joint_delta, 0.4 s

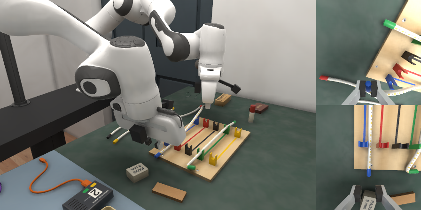R joints -9 44 27 93 -9 41 -67, 747 -164 65, 6 24 -97, 99 -12 3, 24. L joints -3 54 25 71 -20 57 -141, 794 163 66, 2 -6 -100, 27 -96 7, 9. Camera 1024 -620 397, -46 80 -38, 87 49 -1

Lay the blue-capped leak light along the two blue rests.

R485503513506513487483500 L500501500499500501500491
